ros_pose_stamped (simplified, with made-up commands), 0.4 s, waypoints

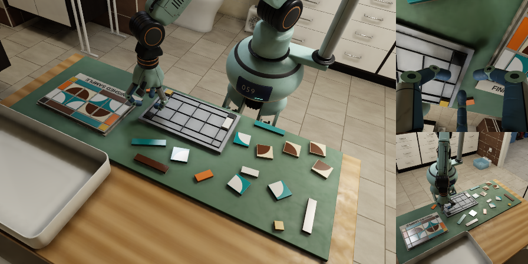R 435 -257 898, 0 -1 -100, -21 -98 1, 45, tips 0 -30 133, 26 15 133, -26 15 132. Base. Camera 1032 128 1516, -65 -23 -72, -42 90 9
pose: {position: {x: 0.4354, y: -0.2572, z: 0.8979}, orientation: {x: 0.994, y: -0.106, z: 0.000, w: 0.004}}
gripper: {position: 0.0446}
thumb: {thumb_x: 0.0000, thumb_y: -0.0304, thumb_z: 0.1327}
index: {index_x: 0.0264, index_y: 0.0153, index_z: 0.1326}
middle: {middle_x: -0.0259, middle_y: 0.0149, middle_z: 0.1324}
base: {forward: 0.0000, left: 0.0000, turn_left: 0.000}

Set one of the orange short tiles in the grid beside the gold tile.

pose: {position: {x: 0.3552, y: -0.2953, z: 0.8954}, orientation: {x: 0.913, y: -0.407, z: 0.001, w: 0.003}}
gripper: {position: 0.0451}
thumb: {thumb_x: 0.0000, thumb_y: -0.0304, thumb_z: 0.1326}
index: {index_x: 0.0267, index_y: 0.0154, index_z: 0.1325}
middle: {middle_x: -0.0262, middle_y: 0.0150, middle_z: 0.1323}
